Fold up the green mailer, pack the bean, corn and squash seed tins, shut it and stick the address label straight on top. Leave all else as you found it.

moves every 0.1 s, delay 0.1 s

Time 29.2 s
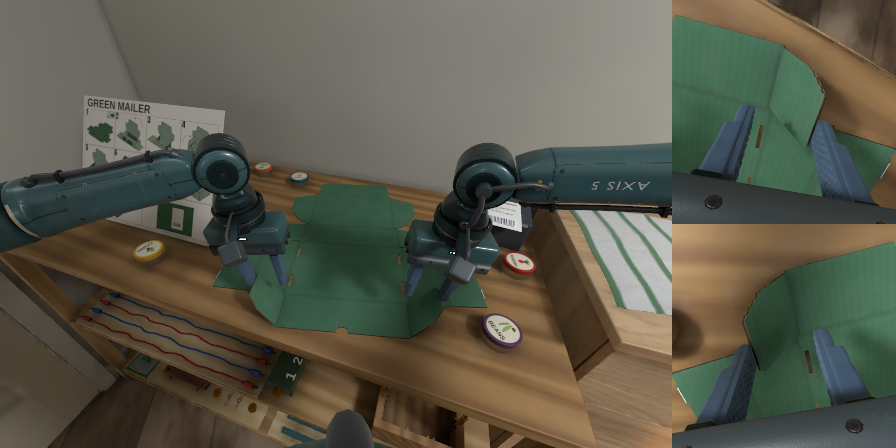C538 R537593324487599503401487510040e610525289 L476593330513599501401513509041e399547302 E502538

R461532503499499517500 L540533496496501484500
R472544502498499512500 L528545497497500488500
R481538503500500508500 L519538499499500492500
R491516500502500504536 L509517498501500496536
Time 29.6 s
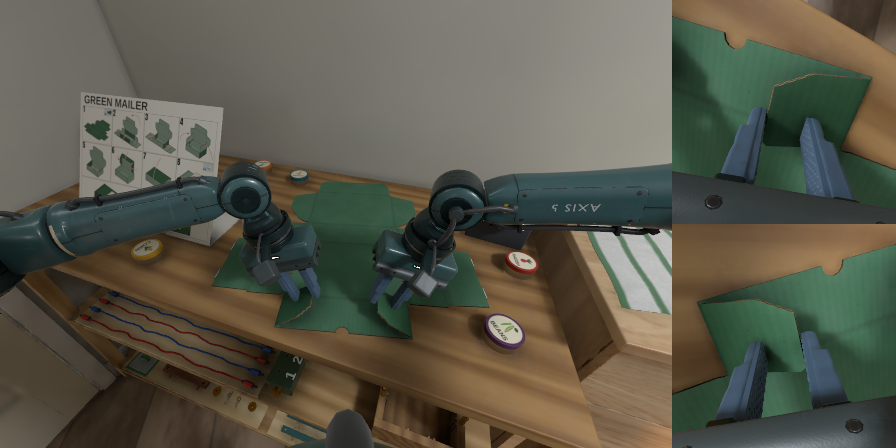C538 R522603323468595502406468509028e606531292 L491603327532595496406532509029e403554302 E502538

R508493499501500499500 L493494500501500501500
R522472498500500495500 L478472503501500505500
R528461499500500493500e512476484 L471461505502500507500e489473495
R529463504499500492500e508477487 L472463509502500508500e492473498
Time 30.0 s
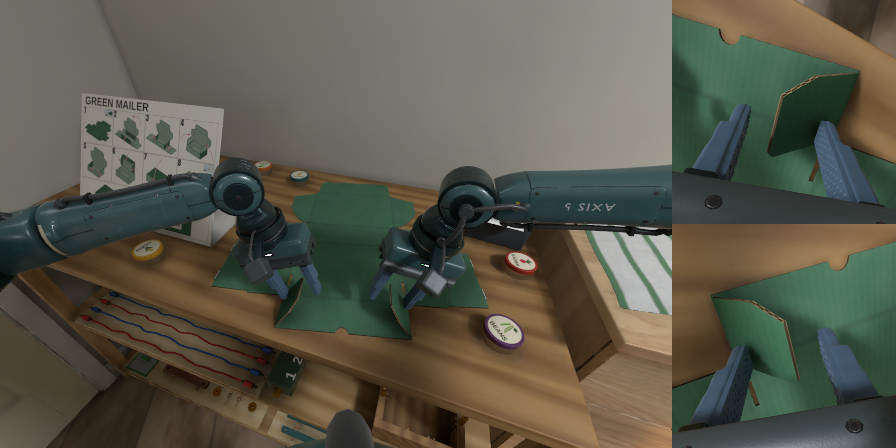C538 R527598323471596503405471509057e609531291 L486598328528596498405528510056e402554301 E502538

R529475518499500492500 L475475523501500508500
R527489533499500492500 L479488537501500508500
R524501541499500492500 L484501545501500508500
R520508543499500492500 L488508546501500508500
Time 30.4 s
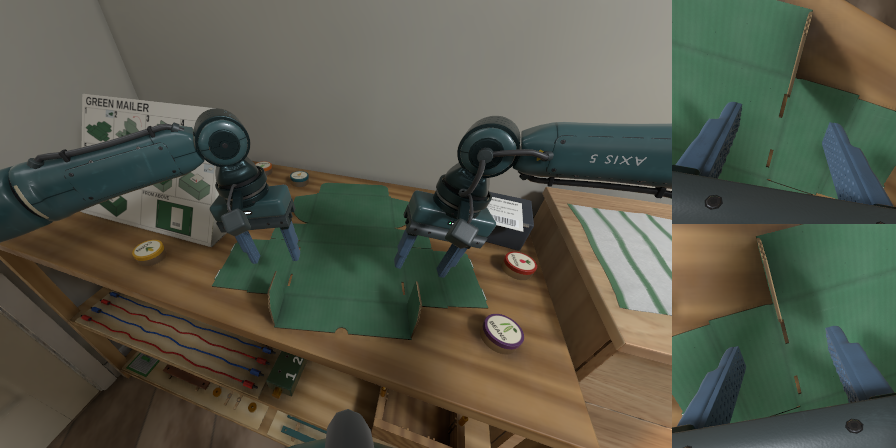C538 R539589333483599502402483510064e610525288 L476589340517599500402516510064e401545302 E502538

R518513544499500493500 L491513546501500507500
R516516544500500495500e479507517 L492517546501500505500
R515518544501500497500e479509516 L493519546
R514519544 L494519545
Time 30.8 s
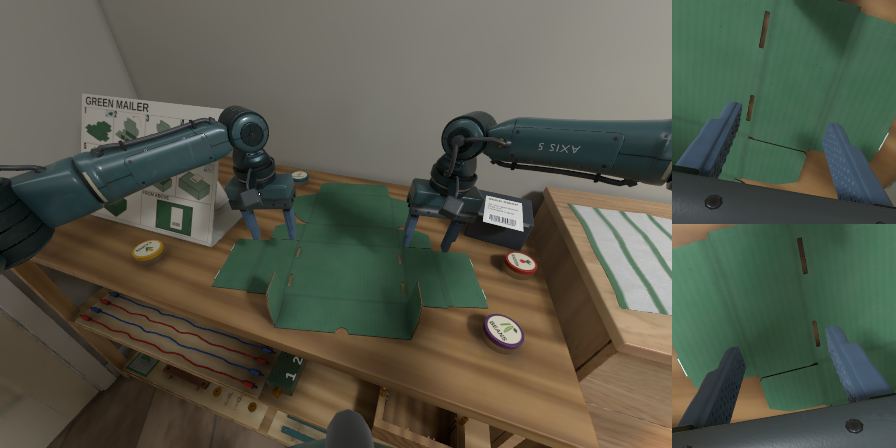C538 R547595352492600500401492510064e602528295 L472595360508600501401508510064e411546308 E502538

R513522541 L495523542
R511526537 L496527538
R506528523 L498529524
R502527509 L500527510e510509501
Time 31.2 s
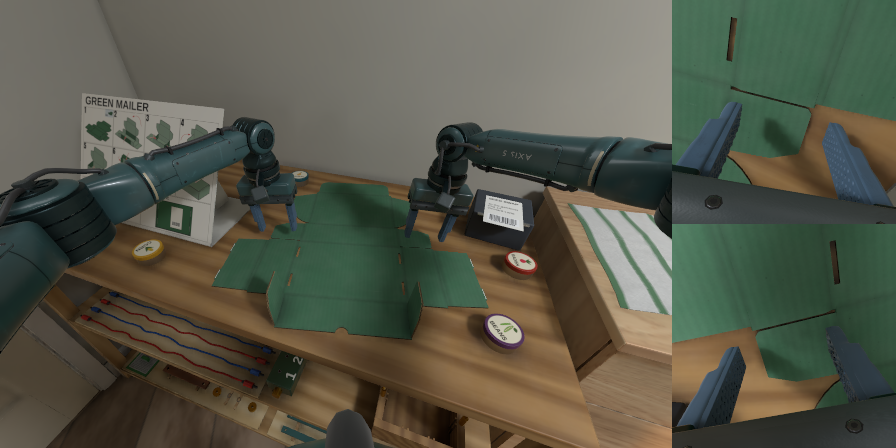C538 R553605369492600500401492510064e592535302 L469605377508600501401508510064e425549312 E502538

R500516503 L500517502
R500506501
hold
L501507500500500500500
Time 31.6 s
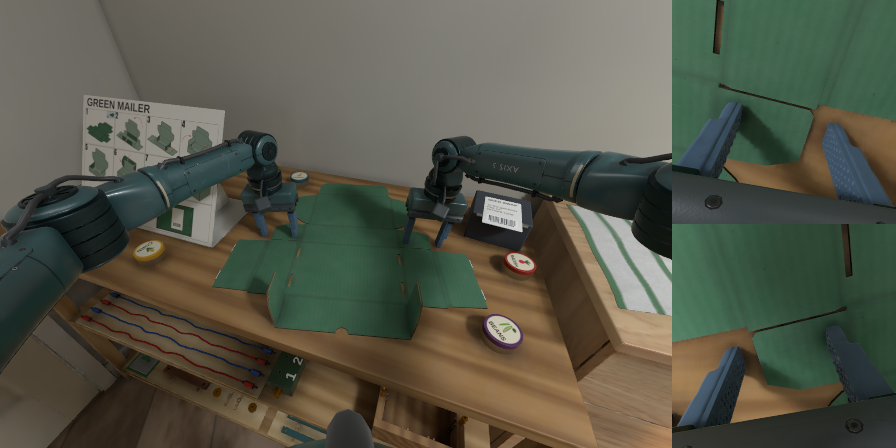C538 R553610370493600501401493509064e589539304 L469609379507600502401507510064e427552314 E502538

hold
hold
R495503500 L506503500
R489501500500501501500 L511501500
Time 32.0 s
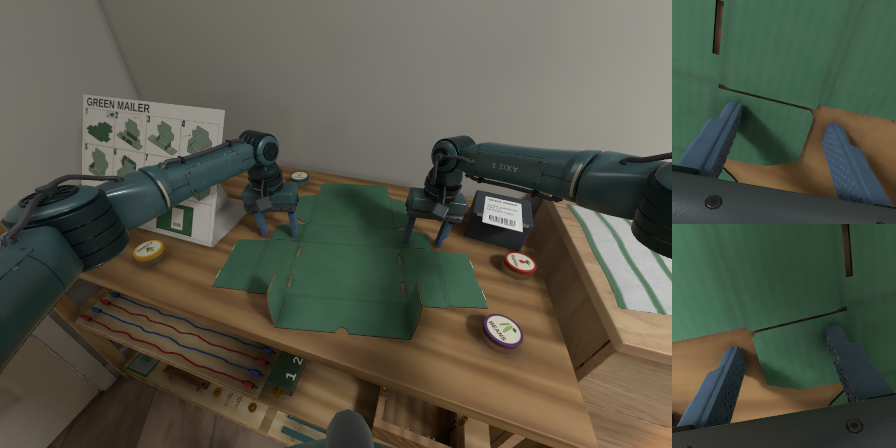C538 R553610370494600501401493510064e589539304 L470609379506600502401506510065e428551314 E502538

R485501500 L515500499501501498500
R486500500 L514500499
R490499500 L509499499
R491497500500499502496 L508497499500500498496
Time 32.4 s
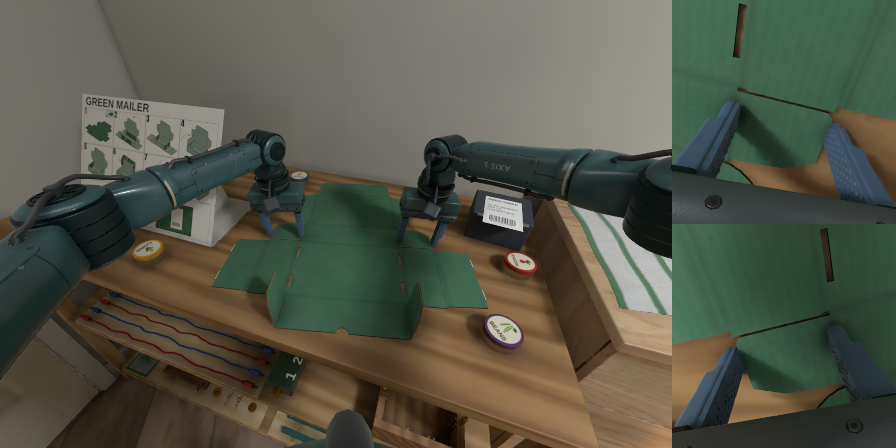C538 R550610370495600501401494511067e587539304 L473609378506600503401505510067e429551314 E502538

R490491500500499503500 L509491499
R489485500500500503494 L510485499500501497493
R488483500500500504500 L512483498
R484483500500499505485 L516483498500501495485
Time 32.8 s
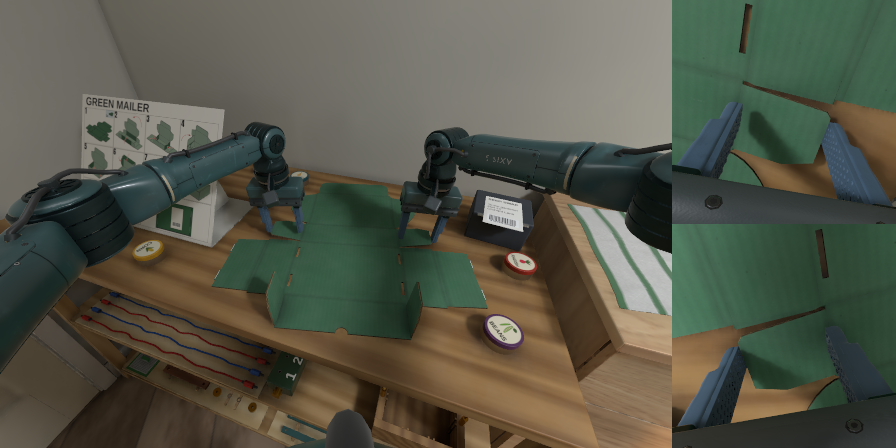C538 R549605370495600501401495511063e587537305 L473605379506600503401505510063e429550314 E502538

R477479501501499508500 L523480497499501492500
R465479502501499512480 L535480496499501488480
R456491503501499516500 L544492495498501485500
R453510503501499517485 L547511495497502483485e509512501
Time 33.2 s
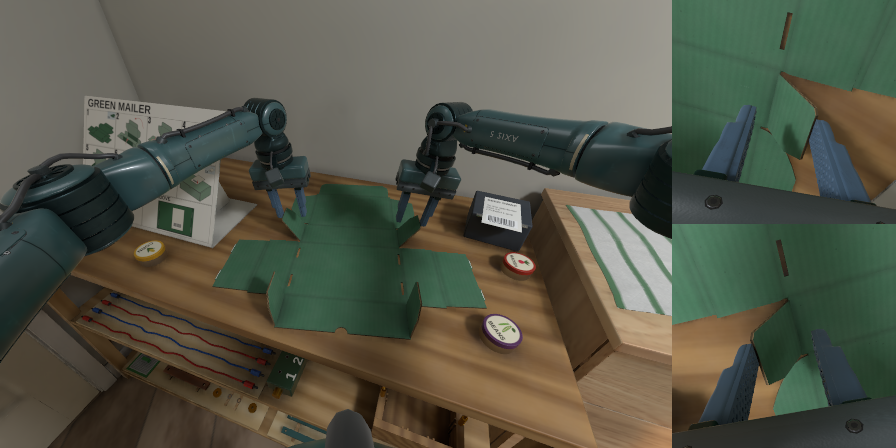C538 R542593372485599503402485511038e586534306 L481593379515599504402514510039e431546315 E502538

R462530503500499514500 L539531496496501485500e507521500
R472543502499499511500 L527543497497500489500e504526500
R482540503499500507500e495520502 L517538500
R491516500501500504536 L509516499500500497536
